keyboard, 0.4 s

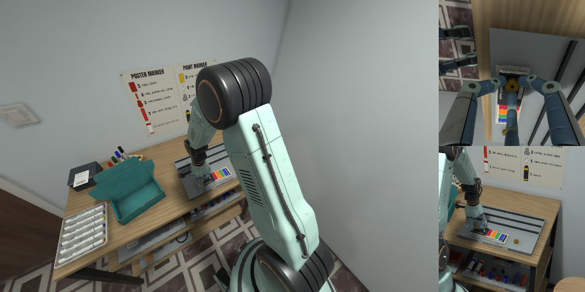R -90 651 410, 0 100 0, -9 0 100, 25, tips 0 -20 146, 18 11 146, -17 10 146. Base. Camera 713, 0 70 71, 100 0 0

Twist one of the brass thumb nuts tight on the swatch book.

> a1 q51 x1
